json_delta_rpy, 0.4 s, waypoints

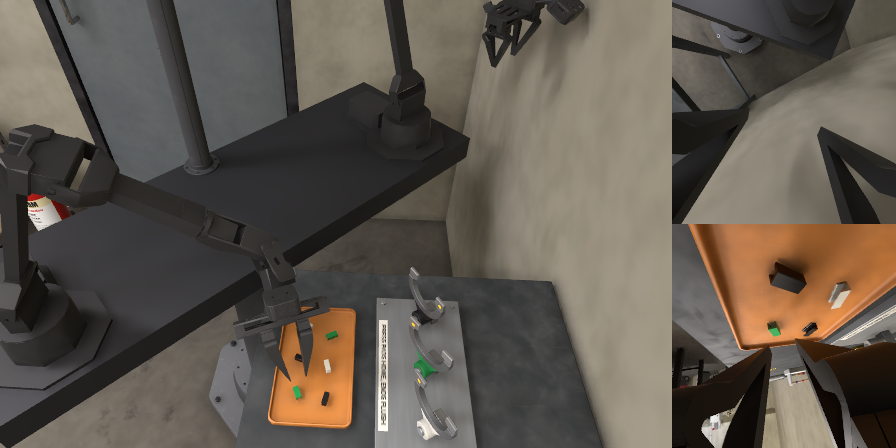R 442 -190 43, 69 -26 -68, 37 93 2, 24. L 300 471 304, -1 3 -100, -4 100 3, 66. Camera 790 -395 757, -55 46 -70, 66 75 -1

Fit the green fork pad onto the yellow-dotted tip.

{"right": {"position": {"x": 1.2, "y": 0.2, "z": -4.9}}}
